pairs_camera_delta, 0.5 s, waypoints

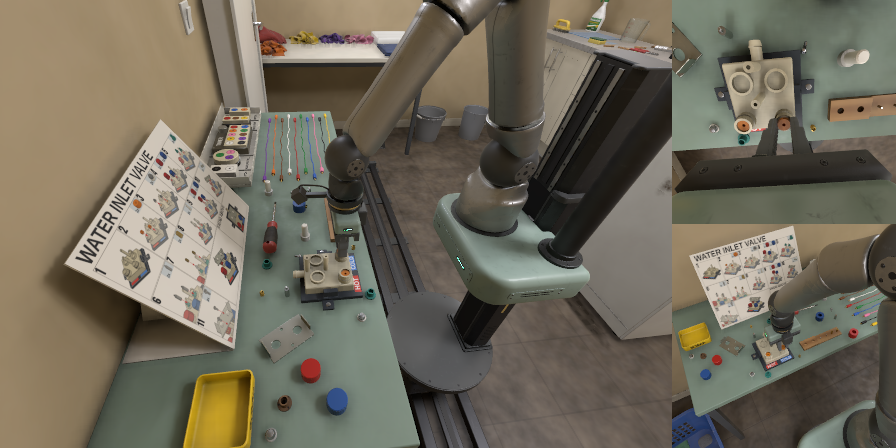R 13 52 680, -3 74 67, -12 -67 74, 17. Base. Camera 1379, 3 -74 -67

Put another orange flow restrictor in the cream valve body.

position x=+0 y=+0 z=+0 rotation rx=+0.0 ry=+0.0 rz=-0.1 grip=+15
